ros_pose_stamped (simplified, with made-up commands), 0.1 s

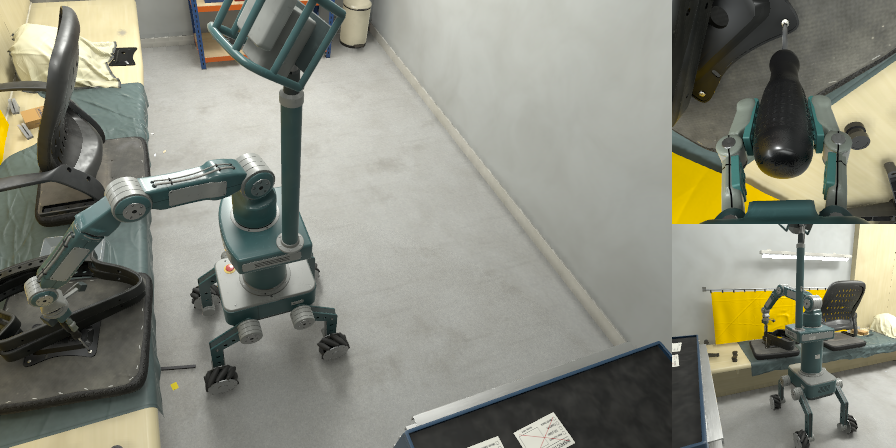R 648 158 269, 0 -1 -100, -72 69 -1, 31. Base. Camera 192 1013 1569, -28 -59 -75, -94 33 9
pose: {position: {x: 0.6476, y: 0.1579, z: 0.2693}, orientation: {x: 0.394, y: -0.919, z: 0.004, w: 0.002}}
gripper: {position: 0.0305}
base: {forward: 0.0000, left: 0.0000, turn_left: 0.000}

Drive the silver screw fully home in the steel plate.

pose: {position: {x: 0.6492, y: 0.1582, z: 0.2694}, orientation: {x: 0.608, y: -0.794, z: 0.001, w: 0.004}}
gripper: {position: 0.0000}
base: {forward: 0.0000, left: -0.0001, turn_left: 0.000}
